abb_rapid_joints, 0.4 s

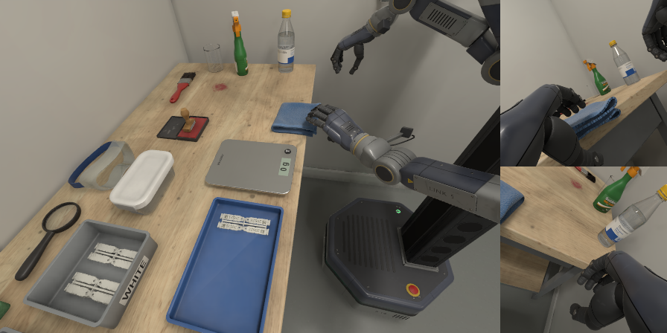R joints 19 -28 8 137 11 -72 -11, 297 -286 918, 0 0 -100, 97 -25 0, 30, tips 15 24 124, 21 70 126, 4 69 125, -13 70 122, -28 72 109. L joints -67 -31 18 96 16 21 4, 351 -22 876, 49 -61 -62, -54 35 -76, 74, tips 15 -2 125, 21 -91 125, 4 -91 125, -13 -92 122, -28 -93 108. Torso joints 646. Camera 388 559 1332, 23 -63 -74, -97 -24 -10
T_ROB_R: MoveAbsJ [19.3,-28.2,8.3,136.5,11.0,-72.1,-10.8], vmax, fine, tool0;
T_ROB_R: g_MoveTo 30.4;
T_ROB_R: Set_thumb [15.0,23.9,124.1];
T_ROB_R: Set_index [21.2,69.5,125.7];
T_ROB_R: Set_middle [3.9,69.1,124.9];
T_ROB_R: Set_ring [-12.8,70.1,122.0];
T_ROB_R: Set_little [-27.7,72.0,108.9];
T_ROB_L: MoveAbsJ [-66.5,-30.6,18.3,95.6,15.9,21.3,3.8], vmax, fine, tool0;
T_ROB_L: g_MoveTo 73.8;
T_ROB_L: Set_thumb [15.3,-2.4,124.6];
T_ROB_L: Set_index [20.8,-91.4,125.1];
T_ROB_L: Set_middle [3.9,-91.1,125.1];
T_ROB_L: Set_ring [-12.6,-91.8,121.9];
T_ROB_L: Set_little [-28.0,-92.8,107.9];
Set_torso [645.6];

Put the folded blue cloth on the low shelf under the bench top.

T_ROB_R: MoveAbsJ [19.3,-28.2,8.3,136.5,10.9,-72.1,-10.8], vmax, fine, tool0;
T_ROB_R: g_MoveTo 30.6;
T_ROB_R: Set_thumb [15.1,23.8,124.3];
T_ROB_R: Set_little [-27.4,72.0,108.7];
T_ROB_L: MoveAbsJ [-68.1,-25.5,20.2,92.2,14.9,19.6,3.9], vmax, fine, tool0;
T_ROB_L: g_MoveTo 73.5;
T_ROB_L: Set_thumb [15.3,-3.0,124.2];
T_ROB_L: Set_index [20.5,-91.4,125.0];
T_ROB_L: Set_middle [3.9,-90.3,125.1];
T_ROB_L: Set_ring [-12.6,-91.9,121.9];
T_ROB_L: Set_little [-28.0,-93.0,108.2];
